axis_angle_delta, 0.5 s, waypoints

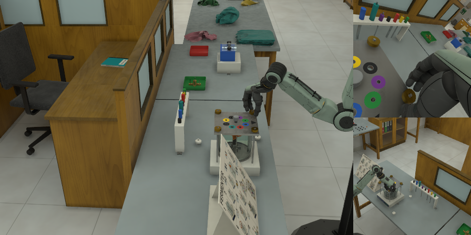R 378 -328 234, 0 0 -100, -1 -100 0, 37, tips 19 28 149, 31 84 150, 8 85 149, -13 48 78. Base. Camera 1325 1107 1151, -32 -81 -49, -92 39 -3

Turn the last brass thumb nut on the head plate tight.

position: 0.0 0.0 1.9; rotation: 0.44 0.28 0.85 0.1; gripper: 3.7; thumb: 0.0 0.0 0.0; index: 0.0 0.0 0.0; middle: 0.0 0.0 0.0; ring: 0.0 0.0 0.1
base: 0.0 0.0 0.0
